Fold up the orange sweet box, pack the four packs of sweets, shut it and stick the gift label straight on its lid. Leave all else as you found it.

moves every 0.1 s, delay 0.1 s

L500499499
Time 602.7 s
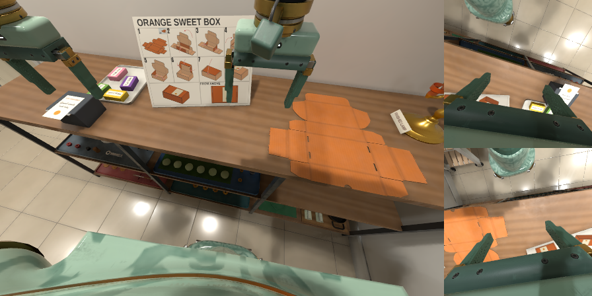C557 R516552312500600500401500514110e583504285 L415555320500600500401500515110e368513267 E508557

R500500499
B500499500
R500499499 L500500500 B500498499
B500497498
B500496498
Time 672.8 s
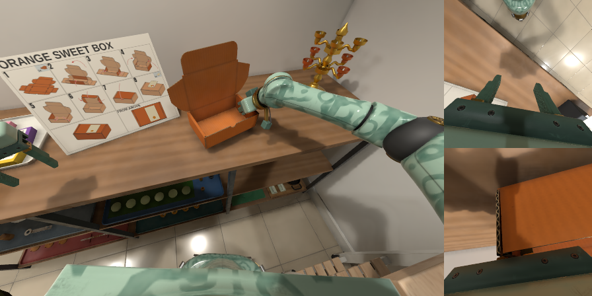C554 R517599371466575557414500449009e593556294 L382585290500600500422500438069e361546223 E502554

B482549472
B482551471
B482551471
B482550471
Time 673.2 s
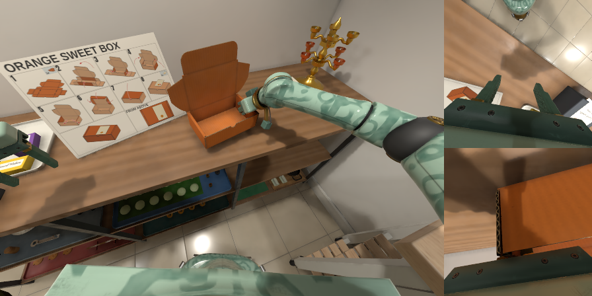C554 R517599372466575557414500449009e593556295 L382585290500600500422500438069e361546224 E502554

B482550471
B482549472
B483548473
B484545474
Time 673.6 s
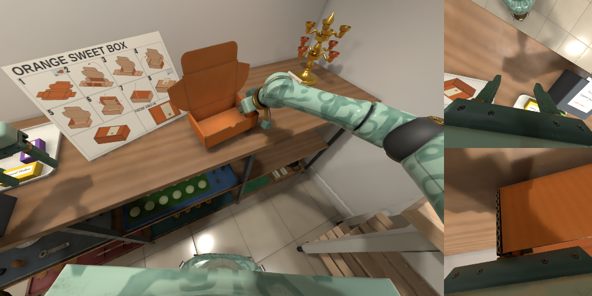C554 R518599372466575557414500449009e593556295 L382585290500600500422500438069e361546224 E502554

B485542476
B486540477
B487536479
B488531482
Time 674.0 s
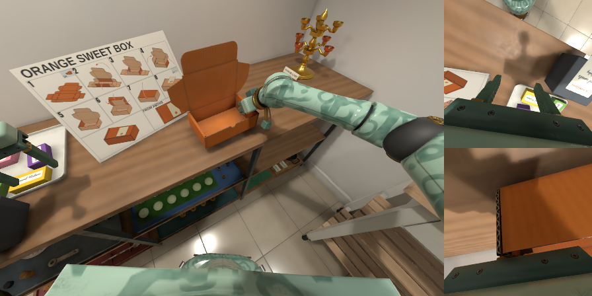C554 R518599372466575557414500449009e592556294 L382585290500600500422500438069e361546224 E502554

L501499500 B490527485
B492523487
B493518490
B495512493
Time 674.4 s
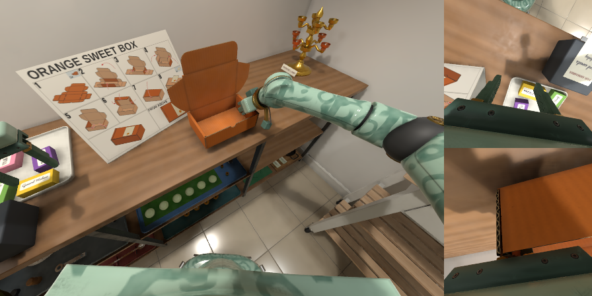C554 R518599372466575557414500449009e592556293 L382585290501600500422501438069e360546224 E502554

B497507496
hold
hold
hold
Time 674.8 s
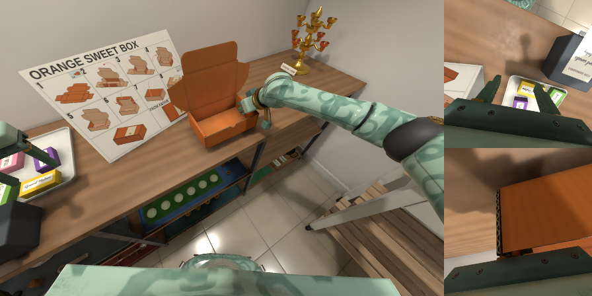C554 R518599371466575557414500449009e591556293 L382585290500600500422500438069e359546224 E502554

R500507498 L479502516500499500500
R499514496 L458504533500497500500
R498516497500499500500 L449506540500496500500
R499513498 L449505540501497501500
